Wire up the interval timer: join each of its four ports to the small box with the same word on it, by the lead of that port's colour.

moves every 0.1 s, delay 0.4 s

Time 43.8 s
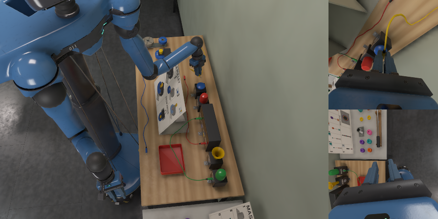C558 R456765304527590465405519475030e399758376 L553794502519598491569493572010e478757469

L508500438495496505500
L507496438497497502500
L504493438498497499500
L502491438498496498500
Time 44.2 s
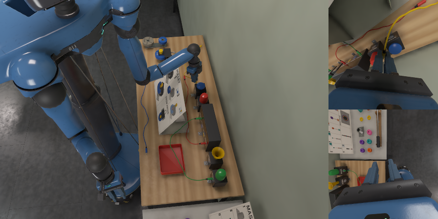C558 R456765304527590465405519475030e399758376 L553795477508599485558508581010e474758464

L499492438498495498500
L498495439499494497500
L496500439500491497500
L494506440501489498500
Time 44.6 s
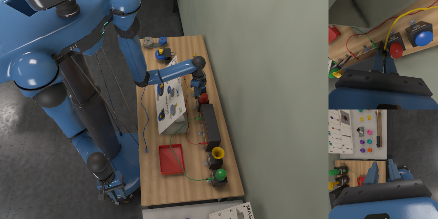C558 R456765304527590465405519475030e399758376 L554792453509598484555508583010e472758461

L492516444505487499500
L493525450508484500500
L495535459512482499500
L497542469517481497500
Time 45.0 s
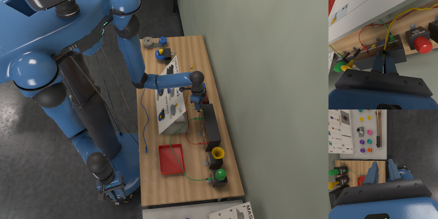C558 R456765304527590465405519475030e399758376 L552792427515598487544505590010e470758459

L500544480521482493500
L502542488522484490500
L504538496521488489500
L506532502518492488500
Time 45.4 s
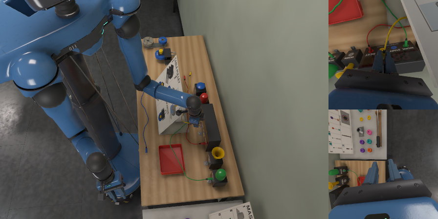C558 R456765304527590465405519475030e399758376 L549810408519597515515482597010e476757452

L507525507512496491500
L507518509507498495500
L504510506
L501503502
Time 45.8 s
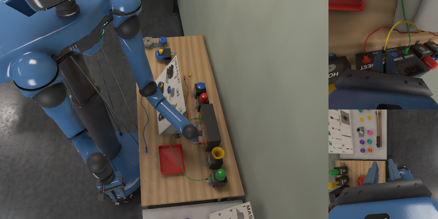C558 R456766304527590465405519475030e399758376 L551824407528585545495455589010e484753439

hold
hold
L502499500500501500500
L505499501
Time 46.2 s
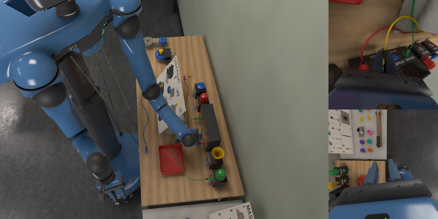C558 R456765304527590465405519475030e399758376 L553830409531581550491450586010e486752435

L506499501
L507500501
L507500501
L506500501
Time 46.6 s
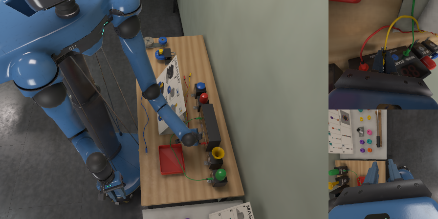C558 R456766304527590465405519475030e399758376 L555829410531581550492450586010e487752436

hold
hold
hold
L505500500
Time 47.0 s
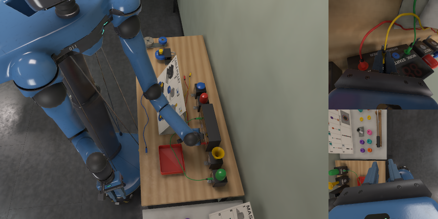C558 R456765304527590465405519475030e399758376 L557829410531581550492450586010e488751435

L507500501500500499500
L508499501
L508499501500501498500
L510499501
L511499501
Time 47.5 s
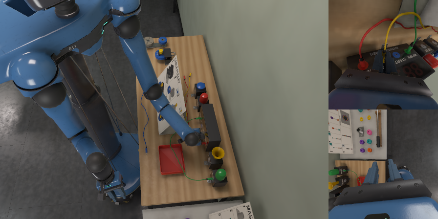C558 R456765304527590465405519475030e399758376 L558829410531581550492450586010e489750434

L511499501
L509499501500500497500
hold
hold
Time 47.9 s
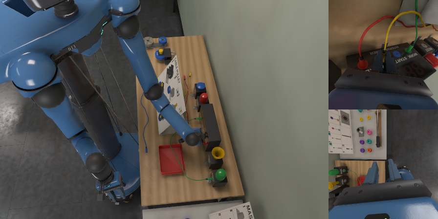C558 R456765304527590465405519475030e399758376 L559829410531581550492450586010e490750434

hold
L505499500500501498500
L502499500500501499500
L499499500
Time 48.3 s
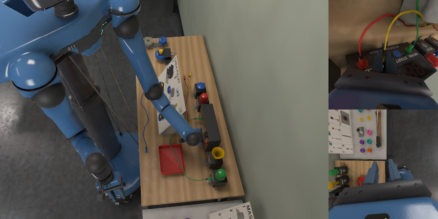C558 R455765304527590465405519475030e399758376 L559829410531581550491450586010e490750433

L497499500500500500500
L497499500
hold
L497499500
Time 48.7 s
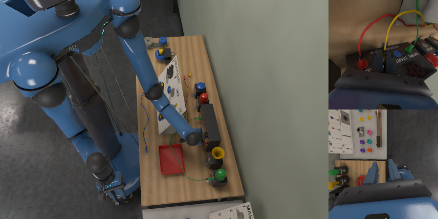C558 R457765304527590465405519475030e400758376 L559829410532581549492450586010e489750434

hold
L499499500500500500500
hold
hold
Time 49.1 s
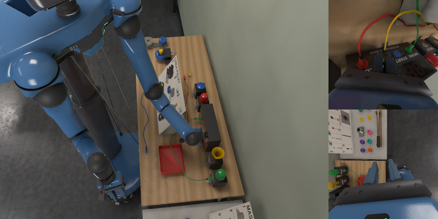C558 R457766304527590465405519475030e400758376 L559829410532581549492450586010e489751434

hold
L500499500
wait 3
L500500500500500500513
hold
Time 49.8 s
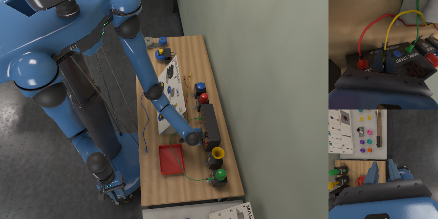C558 R456765304527590465405519475030e399758376 L559829410532581549492450586010e489750434

hold
hold
hold
L496494497500500501500
L492485491500501502500
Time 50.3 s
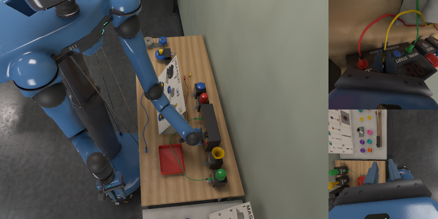C558 R456765304527590465405519475030e399758376 L559829410532581549492451587023e489750434

L490473489498503504500
L489462490495505508500
L490455501494510512500
L493452514493515515500
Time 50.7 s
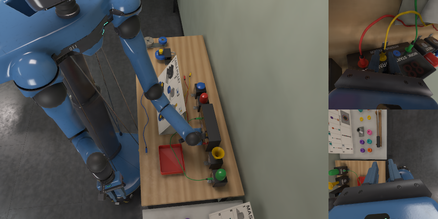C558 R456766304527590465405519475030e399758376 L557826408531581549493450587023e488751435

L497455529494517515500
L501462541497519514500
L504471550499519512500
L506478555501517510500
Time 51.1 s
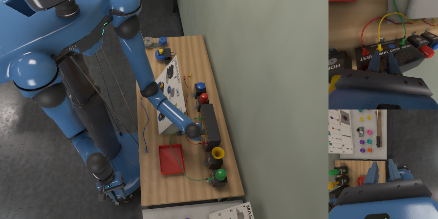C558 R456766304527590465405519475030e399758376 L553808408523590537514459590023e483754443

L506485559503515509500
L506491562505513508500
L504495564506511507500
L502499565507510508500
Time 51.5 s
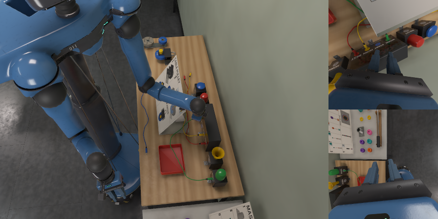C558 R456765304527590465405519475030e399758376 L555794429516595529545467583023e479756452

L499502564507509509500
L496505562507508509500
L494506556507506508500
L492506547506504508500
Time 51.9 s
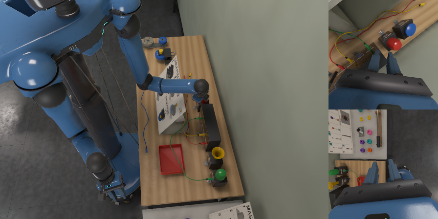C558 R456765304527590465405519475030e399758376 L557791456510594533563468571023e477757457

L494504531504502505500
L497502513502501502500
L499500503
hold
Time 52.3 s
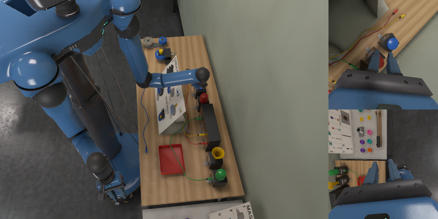C558 R456765304527590465405519475030e399758376 L555794480501591541573472562023e476757460

hold
hold
hold
L500500501
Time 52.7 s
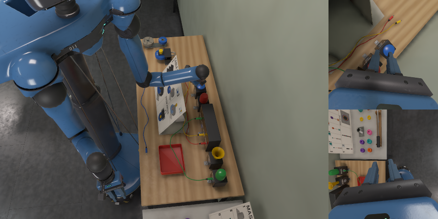C558 R456765304527590465405519475030e399758376 L554794483500591542574472560023e476757460

hold
L500500501
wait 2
B501499498
B506493489
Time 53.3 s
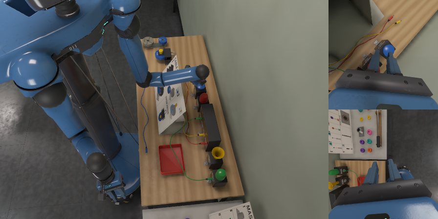C558 R456765304527590465405519475030e399758376 L554794483500591542574472561023e476757461

B513484477
B517479470
B515482473
B508491486
hold
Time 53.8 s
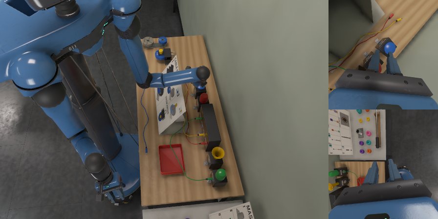C558 R451765299525590463404519479030e398758373 L557795473502591541577472557023e477757454

hold
hold
hold
hold
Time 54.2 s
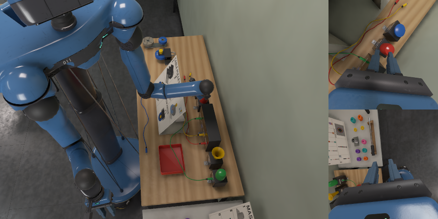C558 R446767288524590464403519483030e396758367 L559794458504590543579471554023e479757445

hold
hold
hold
hold
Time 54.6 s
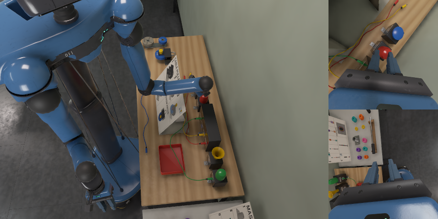C558 R447765293524590463403519483030e396758368 L559794463504591541579472554023e479757445

L500503514498502505500
L500504522498505510500
L500506530496509513500
L501509538494512516500
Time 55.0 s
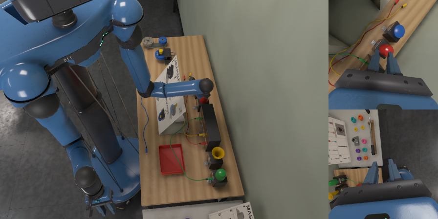C558 R446766291524590463403519483030e396758368 L559794461504591542579472554023e479757445

L501512548492515517500
L501514555490517516500
L500516557490518513500
L499518557489519510500
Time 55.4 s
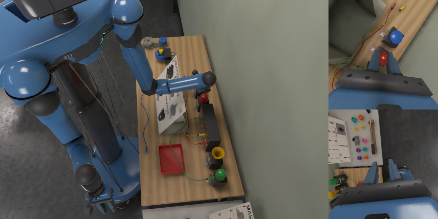C558 R447766291524590463403519483030e396758368 L559797474491593537589491544023e486756448

L497520556490519507500
L495521555490519505500
L493523554491519503500
L492525553492518502500
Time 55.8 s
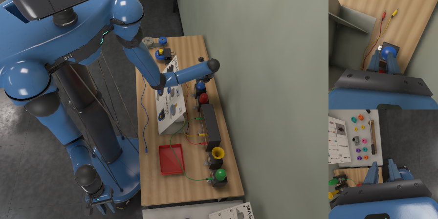C558 R447765291524590463403519483030e396758368 L560805499479594526597516518023e497753457

L491526546494516500500
L490525537496513499500
L491522524498509499500
L494517513499505499500
